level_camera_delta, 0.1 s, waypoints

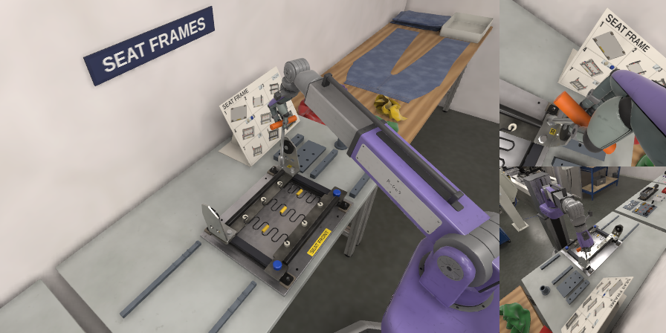R 84 718 1002, 19 96 -22, -63 29 72, 12, tips 15 32 122, 21 60 122, 4 59 123, -13 57 120, -28 57 108. Base. Camera 999, -3 68 74, 100 4 0

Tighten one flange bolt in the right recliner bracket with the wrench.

R502502501500500499488t499516494i499492498m500496498r500496499l501501500 B499500500
